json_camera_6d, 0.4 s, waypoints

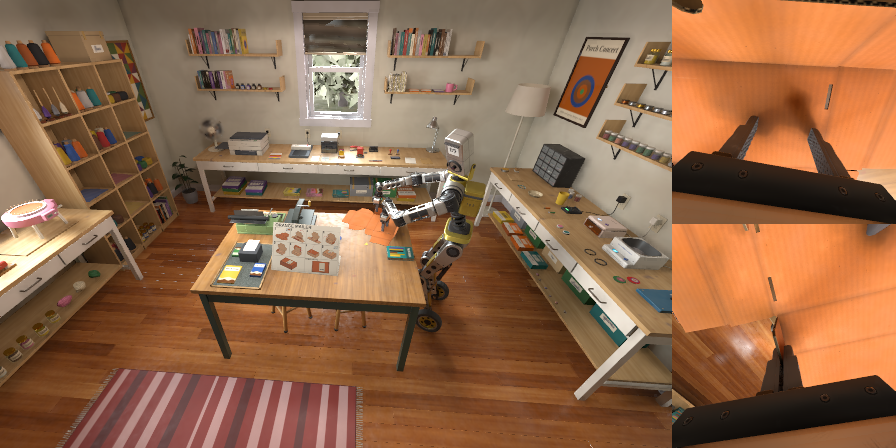R 333 -113 2275, 0 82 57, -39 52 -76, 2. L 372 25 2127, -1 82 57, -54 47 -69, 69. Base. Camera 1234, 0 -83 -56
{"right": {"position": [0.333, -0.113, 2.275], "rotation": [0.921, 0.222, -0.319, -0.388, 0.522, -0.760], "gripper": 0.002}, "left": {"position": [0.372, 0.025, 2.127], "rotation": [0.839, 0.316, -0.443, -0.544, 0.472, -0.694], "gripper": 0.069}, "base": [0.000, 0.000, 0.000]}

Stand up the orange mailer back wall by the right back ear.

{"right": {"position": [0.340, -0.117, 2.268], "rotation": [0.922, 0.222, -0.319, -0.388, 0.522, -0.759], "gripper": 0.004}, "left": {"position": [0.372, 0.037, 2.134], "rotation": [0.838, 0.317, -0.444, -0.546, 0.473, -0.692], "gripper": 0.070}, "base": [0.000, 0.000, 0.000]}
